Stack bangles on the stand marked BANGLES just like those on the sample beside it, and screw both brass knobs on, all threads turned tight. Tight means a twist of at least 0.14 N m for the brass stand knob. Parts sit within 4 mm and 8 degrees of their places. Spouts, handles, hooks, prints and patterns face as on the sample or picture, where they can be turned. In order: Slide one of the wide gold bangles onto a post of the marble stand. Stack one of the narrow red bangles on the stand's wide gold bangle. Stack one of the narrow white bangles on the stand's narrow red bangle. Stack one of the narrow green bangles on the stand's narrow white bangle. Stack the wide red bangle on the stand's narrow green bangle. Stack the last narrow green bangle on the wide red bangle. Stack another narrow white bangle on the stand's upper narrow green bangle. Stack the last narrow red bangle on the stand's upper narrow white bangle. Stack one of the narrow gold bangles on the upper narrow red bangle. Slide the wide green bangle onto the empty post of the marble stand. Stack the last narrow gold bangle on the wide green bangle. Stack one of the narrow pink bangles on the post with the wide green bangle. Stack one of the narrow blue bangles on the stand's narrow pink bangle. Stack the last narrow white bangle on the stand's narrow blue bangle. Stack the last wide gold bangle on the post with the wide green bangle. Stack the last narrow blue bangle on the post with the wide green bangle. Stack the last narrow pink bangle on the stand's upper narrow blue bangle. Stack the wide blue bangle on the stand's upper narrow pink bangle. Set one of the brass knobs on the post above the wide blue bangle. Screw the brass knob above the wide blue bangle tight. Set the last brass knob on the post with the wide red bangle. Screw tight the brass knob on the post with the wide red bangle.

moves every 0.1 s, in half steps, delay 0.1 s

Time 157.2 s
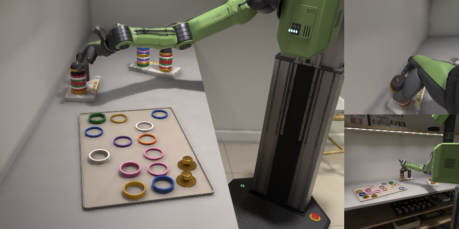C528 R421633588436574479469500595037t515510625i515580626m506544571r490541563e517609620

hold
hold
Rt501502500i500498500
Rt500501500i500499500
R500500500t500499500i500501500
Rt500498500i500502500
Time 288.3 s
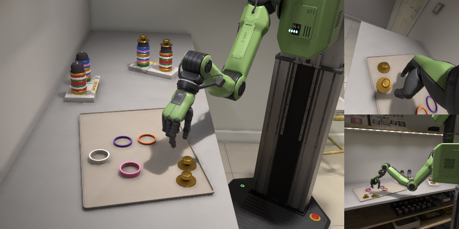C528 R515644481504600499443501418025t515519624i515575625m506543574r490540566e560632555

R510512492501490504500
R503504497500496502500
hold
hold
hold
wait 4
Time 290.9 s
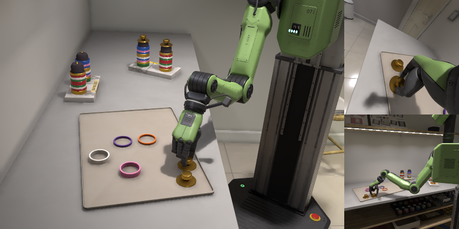C528 R521657477500600500455500411015t515525624i515567626m506543574r490540566e566635557

Rt500502499i500496499
Rt500507498i501493498m500500498r500500498
Rt501511497i502489496m500500497r500500497
Ri502490497m500500497r500500497
Rt501512497i502490497m500500497r500500497
Ri501490498m500500497r500500497
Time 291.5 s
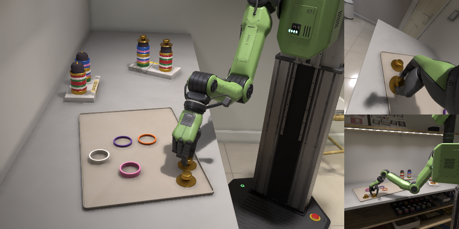C528 R521657477500600500455500411013t515526624i516565625m506543571r490540562e566635557

Rm500500497r500500497
hold
R500496500t501511498i501489497m500500497r500501497
R500480500
R498462501500502500500m500500497
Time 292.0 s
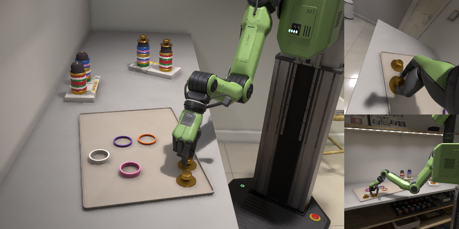C528 R521657477500600500455500411013t515527624i515566625m506544567r490541558e566635557

R487452511499510496500m500500497r500501499
R471452526499522494500
R451454542501530494500
R438462555503534495500m500502499r500501499
R430470564505536497500
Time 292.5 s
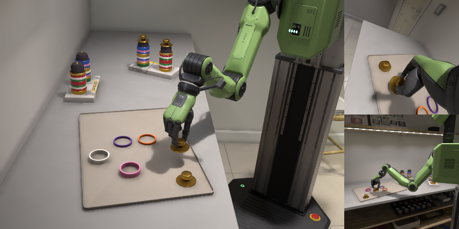C528 R513644484504600500440502420013t515527624i515566625m507544563r490542556e560633556

R426472569506536499500
R426476571506536499500
R428478569506536499500
R430480570506536499500
R432480572506536501500
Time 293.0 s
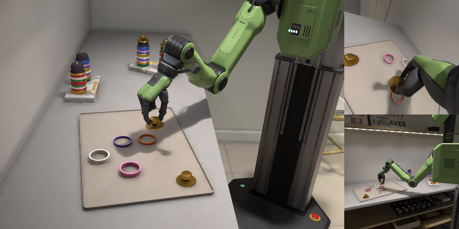C528 R493638503506600503416507446014t515527624i515566625m507545563r490543556e544630565

R434480573506536501500
R436482571506536501500
R436482571506536501500
R438482572506538501500
R442484573504538501500
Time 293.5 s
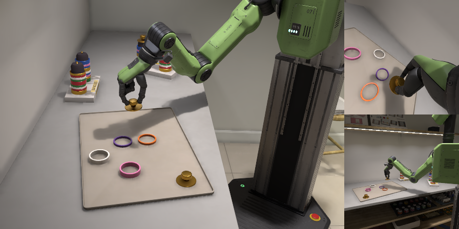C528 R477633520507600506404508474014t515527624i515566625m507545563r490543556e531624575

R444484573504536501500
R444484573504536501500
R446482574504536501500
R449482576503536503500
R451484577503536503500
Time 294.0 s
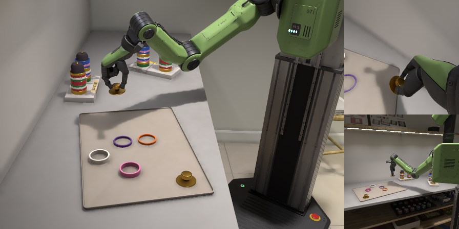C528 R460628542509599507401508514014t515527624i515566625m507545563r490543556e521617584

R453484577503536503500
R453484577503536503500
R455484580501536502500
R458484583501538502500
R462484584501536502500
